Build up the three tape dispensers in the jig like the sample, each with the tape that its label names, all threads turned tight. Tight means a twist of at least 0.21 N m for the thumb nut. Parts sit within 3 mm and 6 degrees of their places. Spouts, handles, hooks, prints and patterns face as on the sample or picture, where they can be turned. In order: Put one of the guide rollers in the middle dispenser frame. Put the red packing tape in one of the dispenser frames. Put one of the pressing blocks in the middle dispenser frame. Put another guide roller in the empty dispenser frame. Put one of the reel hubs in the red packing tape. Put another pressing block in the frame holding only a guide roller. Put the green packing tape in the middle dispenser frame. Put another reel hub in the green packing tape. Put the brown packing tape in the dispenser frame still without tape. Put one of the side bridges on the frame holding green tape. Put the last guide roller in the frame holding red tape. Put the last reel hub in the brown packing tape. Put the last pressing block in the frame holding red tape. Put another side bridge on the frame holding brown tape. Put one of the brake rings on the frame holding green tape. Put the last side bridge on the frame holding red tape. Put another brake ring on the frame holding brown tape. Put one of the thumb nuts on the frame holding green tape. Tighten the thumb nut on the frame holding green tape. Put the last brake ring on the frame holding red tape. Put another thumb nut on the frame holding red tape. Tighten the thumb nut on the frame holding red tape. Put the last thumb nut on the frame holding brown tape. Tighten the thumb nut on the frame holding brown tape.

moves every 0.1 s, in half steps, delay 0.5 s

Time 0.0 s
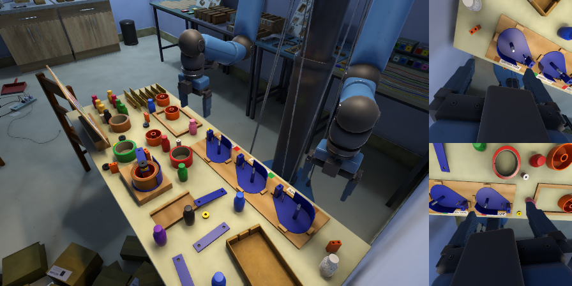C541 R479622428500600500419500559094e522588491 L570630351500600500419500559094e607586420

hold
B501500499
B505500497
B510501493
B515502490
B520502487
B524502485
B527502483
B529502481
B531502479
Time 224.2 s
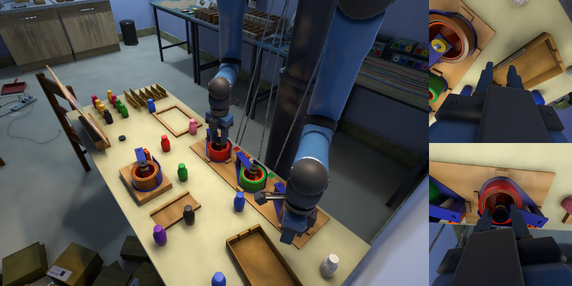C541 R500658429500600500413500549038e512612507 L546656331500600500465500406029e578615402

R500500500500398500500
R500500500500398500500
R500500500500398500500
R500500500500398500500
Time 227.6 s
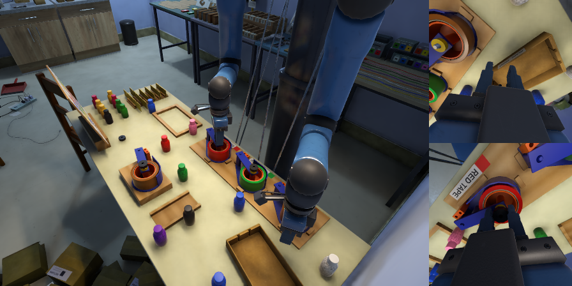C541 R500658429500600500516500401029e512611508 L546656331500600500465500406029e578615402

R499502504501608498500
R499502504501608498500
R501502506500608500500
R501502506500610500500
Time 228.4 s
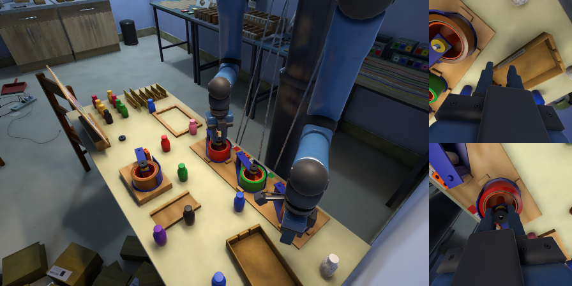C541 R500658429500600499401500487029e512612507 L546656331500600500465500406029e578615402

R502500501500612500500
R500500500500612500500
R500500500500610500500
R500500500500608500500
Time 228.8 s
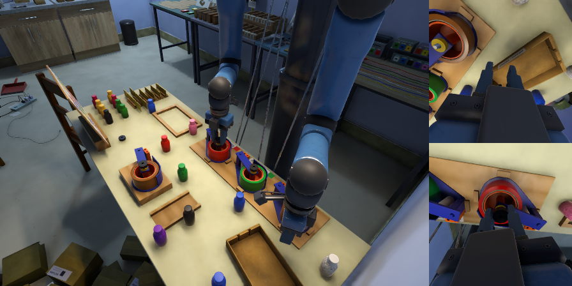C541 R500658429500600500420500559029e512611508 L546656331500600500465500406029e578615402

R497500500500610500500
R497500503502604501500
R499500502502568501500
hold
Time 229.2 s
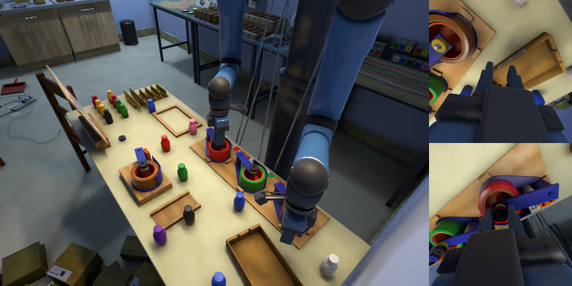C541 R500658429501600500483500599029e512612508 L546656331500600500465500406029e578615402

R500500503500512500500
hold
hold
R499500502500502500500
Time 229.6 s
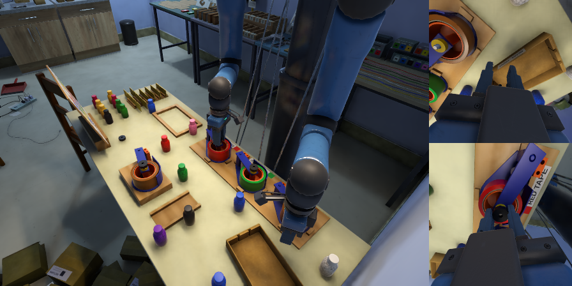C541 R500658429500600500547500588029e512611508 L546656331500600500465500406029e578615402

R499500502500494500500
hold
R499500502500494500510
hold
hold
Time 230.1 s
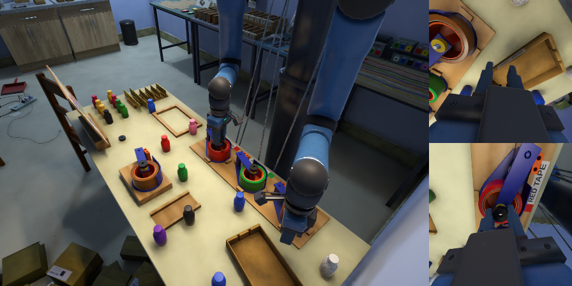C541 R500658429500600500554500584027e512612508 L546656331500600500465500406029e578615402

R497502500500498503500
hold
R500500500500498500500
R501496498
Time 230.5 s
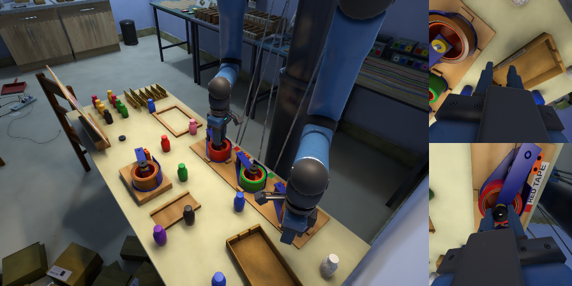C541 R501658429501600500552500585027e512612507 L546656331500600500465500406029e578615402

R501480498
R500466500
R496470502500494500500
R487482503500486500505
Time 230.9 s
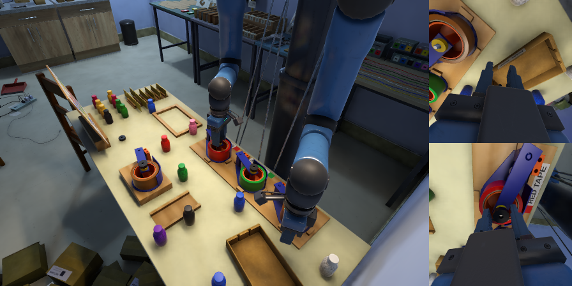C541 R500658429500600500552500585037e512612508 L546656331500600500465500406029e578615402

R466488506500476500500
R443488512500470500500
R423490517500466500500
R408494520502464501500
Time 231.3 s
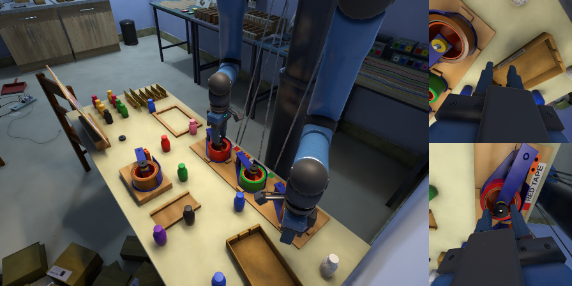C541 R500654429500600500551500586037e512612507 L546656331500600500465500406029e578615402

R400496521502464501500
R396496523500464500500
R396496523500464503500
R396498523500466503500
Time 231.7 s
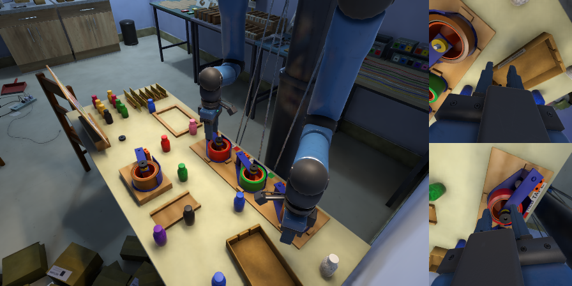C541 R491651431501600500534500594041e515612505 L546655331500600500465500406029e578615402

R394500524502466501500
R394500524502466501500
R394500521502466501500
R394502521502466501500
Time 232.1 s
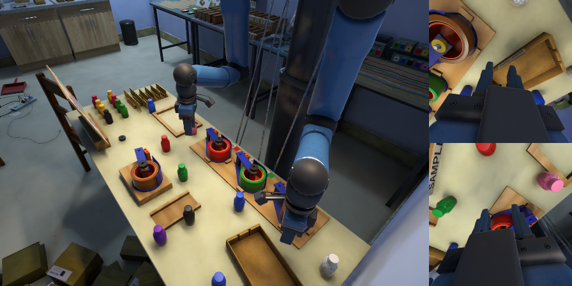C541 R469650436501600500507500600042e519614495 L546656331500600500465500406029e578615402

R393504523500466503500
R396506523500466503500
R396510523502466501500
R396516523502466501500
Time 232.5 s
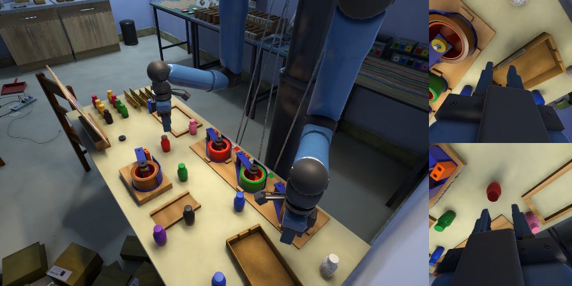C541 R446650441501600500481501598042e511615483 L546656331500600500465500406029e578615402

R398524519500464500500
R404530519499464502500
R413542517500464503500
R429554514502466501500
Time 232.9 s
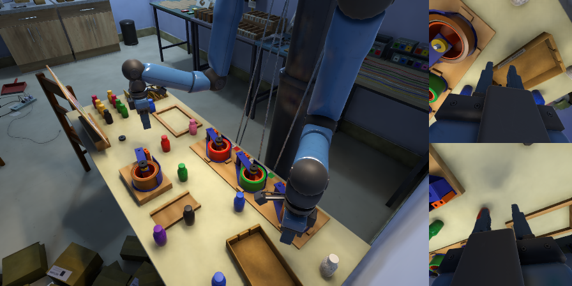C541 R425650445500600500459500591042e496615476 L546656331500600500465500406029e578615402

R454556509502472501500
R478548505500474503500
R493528499499446502500
R500508497499412502500
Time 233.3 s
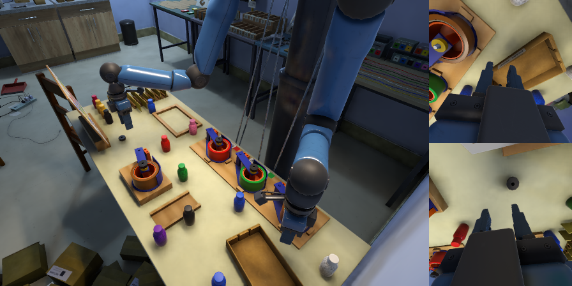C541 R401657451501600500434501575042e478610473 L546656331500600500465500406029e578615402

R501500498499394502500
R502500501500398500500
R500500500500438500500
R500500500500480500500
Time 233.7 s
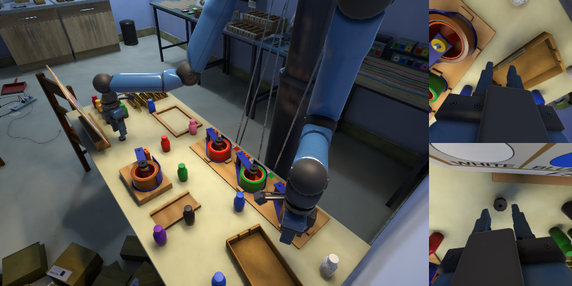C541 R392667453501600500420500560042e470607472 L546656331500600500465500406029e578615402

hold
hold
R501516498
R501532498
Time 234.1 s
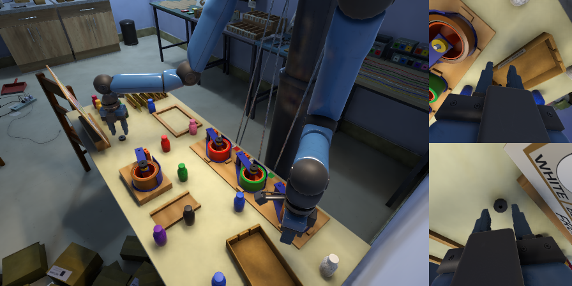C541 R392668453500600500401500487042e470606472 L546656331500600500465500406029e578615402

R500536500
R499534502
R500520500
R500506500
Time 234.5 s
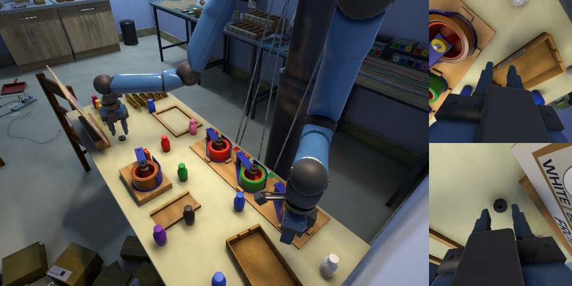C541 R392668453500600500401500483042e470607472 L546656331500600500465500406029e578615402

hold
R500498500502500501460
R500498500500500500460
R500500500500500500460
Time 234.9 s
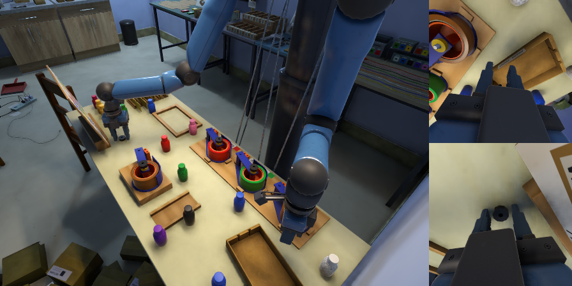C541 R392676453500600500401500483042e469606472 L546656331500600500465500406029e578615402

R500500500
R502500501500500500468
hold
hold
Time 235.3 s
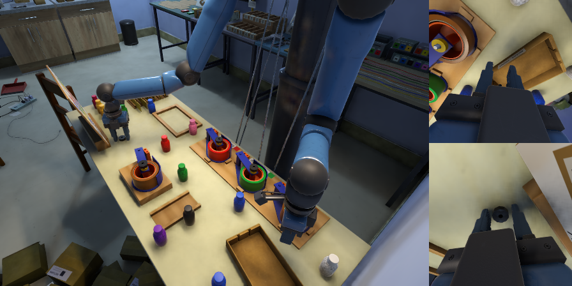C541 R392676452500600500401500483042e469606471 L546656331500600500465500406029e578615402

hold
hold
hold
hold
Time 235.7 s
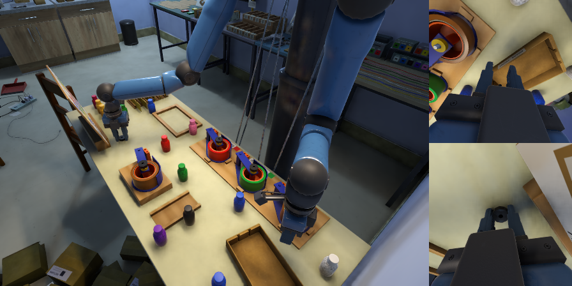C541 R392677453500600500401500483028e469606472 L546656331500600500465500406029e578615402

R500478500 L487496510
R500454500 L475494518
R500430500 L473498520
R501418498 L476504519
R501432498 L487504513
R500454500
R500474500
R500488500
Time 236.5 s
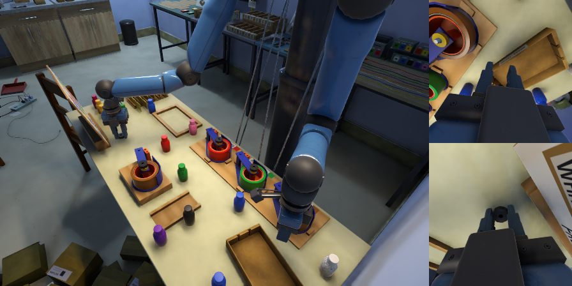C541 R392672453500600500401500483028e470607472 L543655333500600499465500406029e579615402

hold
R500498500
hold
hold
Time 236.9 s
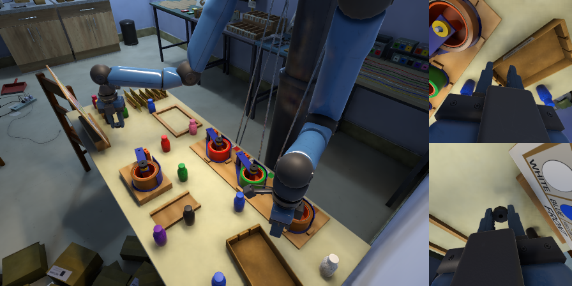C541 R392657452500600500401500483028e470606472 L540656335500600500465500406029e579615403

R500498500 L500498500
R500488500e500490500 L500488500e498490499
R500474500e500474500 L500474500e498474499
R500464500e500462500 L500464500e498462499
R502466501e500464500 L500466500e500464500
R502478501e502476501 L500478500e500476500
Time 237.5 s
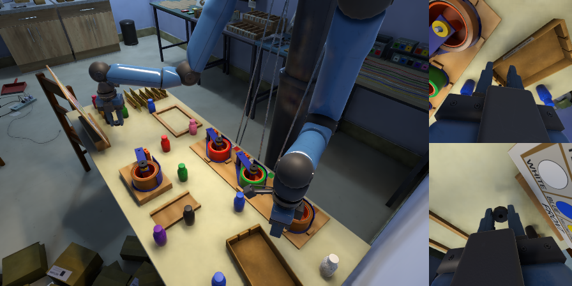C541 R392656452500600500401500483028e469606472 L540656335500600500465500406029e579615403

hold
hold
hold
hold
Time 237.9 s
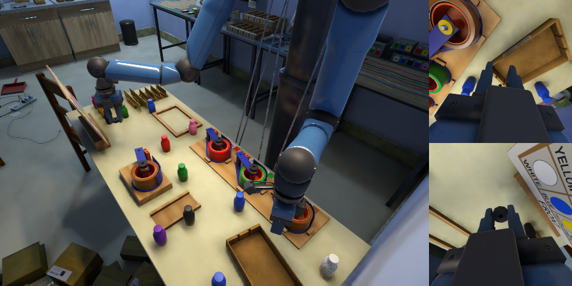C541 R392650452500600500401500483028e469601472 L540650335500600500465500406029e579611402

hold
L502498501 B498501500
R500498500 B492504500
B483509500
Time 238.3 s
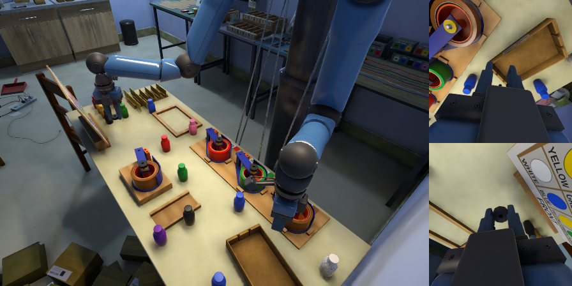C541 R392648453500600500401500483028e469598472 L540648335500600500465500406029e579607402

B473513500
B465517500
B458521500
B453524499
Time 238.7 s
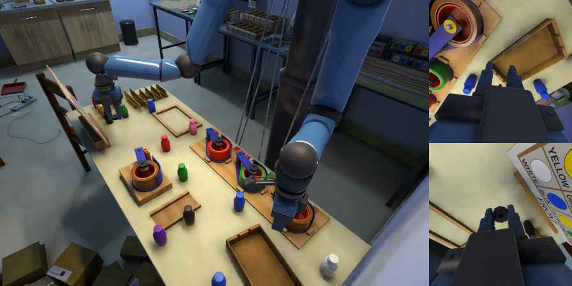C541 R393648453500600500401500483028e470598472 L540648335500600500465500406029e580607403

B449525499
B448526500
B448526500
B450525499
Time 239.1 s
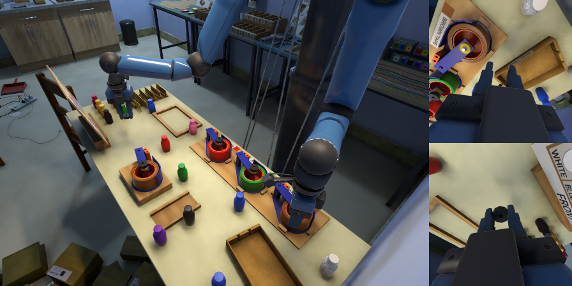C541 R406648456500600500401500483028e481598474 L554648339500600500465500406029e591608405

B453523499
B459521500
B465518500
B473514500
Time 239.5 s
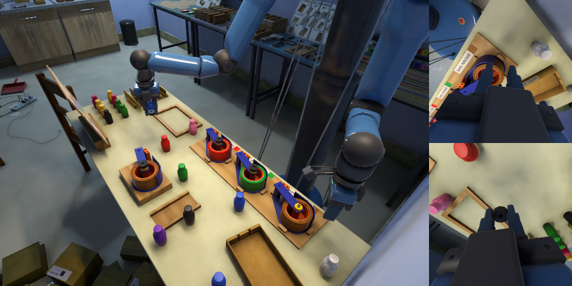C541 R432648462500600500401500484028e505598480 L579648344500600500465500406029e615607411

B481509500
B491504500
hold
hold
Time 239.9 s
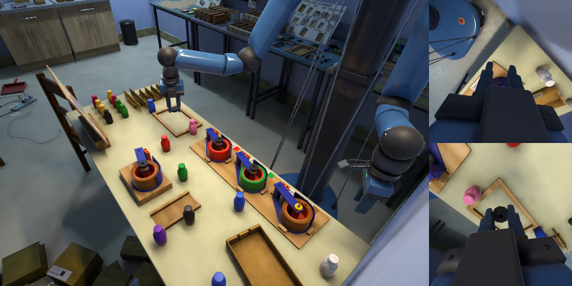C541 R454647467500600500401500484028e528598486 L602647350500600499465499406029e638607416

hold
hold
hold
hold
